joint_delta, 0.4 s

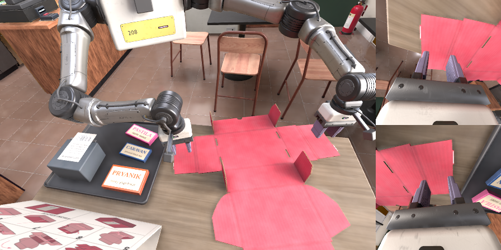R joints 60 13 -70 87 61 -93 75, 525 11 923, 2 10 -99, -16 -98 -10, 40. L joints 73 52 -85 60 91 -78 -2, 600 477 922, -2 -11 -99, -16 -98 11, 40. Torso joints 382. Camera 917 -16 1434, -68 10 -72, 23 97 -8

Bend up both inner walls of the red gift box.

R486537504545502495505500 L493506508467503499461500
